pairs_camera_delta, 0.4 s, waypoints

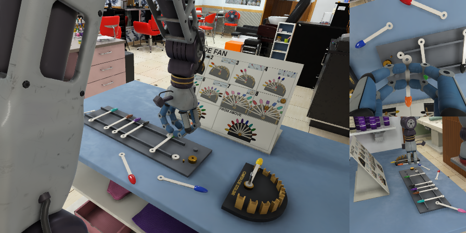R 8 47 670, -7 87 48, -71 -38 59, 4, tips 18 -10 130, 18 10 130, -18 9 130, -18 -10 130. Base. Camera 437, 6 -88 -48

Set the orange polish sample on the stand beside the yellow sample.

position x=+110 y=+34 z=-53 rotation rx=-0.6 ry=+3.9 rz=+1.7 grip=-4 thumb thumb_x=+0 thumb_y=+11 thumb_z=-8 index index_x=+0 index_y=-19 index_z=-13 middle middle_x=+0 middle_y=-20 middle_z=-14 ring ring_x=+0 ring_y=+20 ring_z=-14
